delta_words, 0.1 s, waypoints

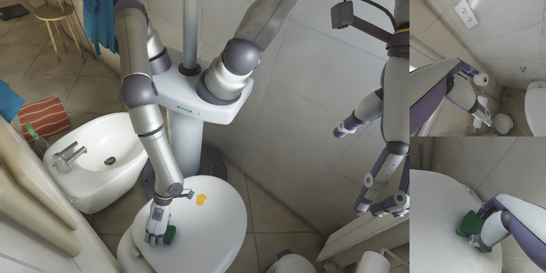R -96 908 272, 0 100 -1, -28 -1 -96, 40, tips 18 24 137, 25 80 138, 5 81 137, -14 79 134. L 233 277 182, 0 100 0, 5 0 100, 106, tips 17 12 136, 28 -115 137, 5 -116 138, -18 -116 134. Camera 1380, 5 78 63, 100 -6 0

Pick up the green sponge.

R up 2 close 12t499503499i500498500m500499500r500497499
